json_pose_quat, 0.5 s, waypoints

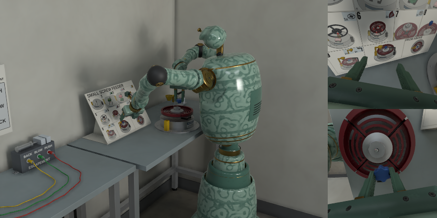R 366 -41 157, 0 -1 -100, 98 19 -1, 33. L 478 340 124, 65 -32 -68, -45 -89 -1, 70. Base. Camera -764 1918 784, 51 -81 -29, -84 -54 0
{"right": {"position": [0.366, -0.041, 0.157], "rotation": [0.000, 0.636, 0.772, -0.004], "gripper": 0.033}, "left": {"position": [0.478, 0.340, 0.124], "rotation": [0.089, 0.892, -0.215, 0.388], "gripper": 0.070}, "base": [0.000, 0.000, 0.000]}

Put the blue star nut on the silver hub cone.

{"right": {"position": [0.355, 0.005, 0.163], "rotation": [-0.004, 0.613, 0.790, -0.004], "gripper": 0.000}, "left": {"position": [0.478, 0.339, 0.124], "rotation": [0.090, 0.892, -0.215, 0.388]}, "base": [0.000, 0.000, -0.001]}
